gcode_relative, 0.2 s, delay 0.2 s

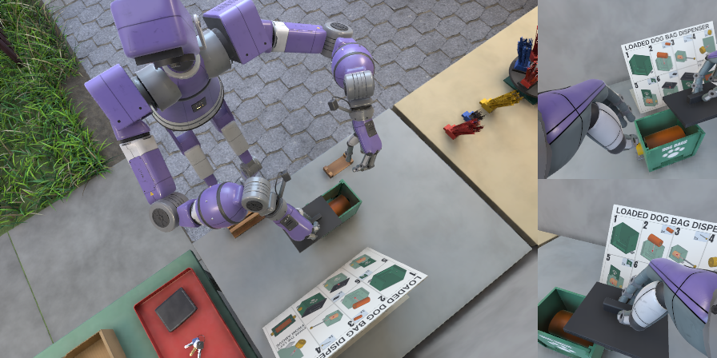R 569 48 1024, 0 43 -90, 100 -3 -1, 9, tips 15 34 124, 23 58 125, 6 58 125, -10 42 56. L 512 248 1071, 6 -39 -92, -100 -1 -6, 20, tips 15 -29 124, 24 -64 125, 6 -64 125, -10 -40 66. Base. Camera 759 -144 2037, -34 16 -93, 58 81 -7

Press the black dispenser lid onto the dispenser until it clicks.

T1 G91 G1 X-3.3 Y28.4 Z-5.7 A0.1 B-0.6 C-0.1 S0.0
T2 G91 G1 X0.0 Y0.0 Z0.0 A0.0 B0.0 C0.0 S20.2
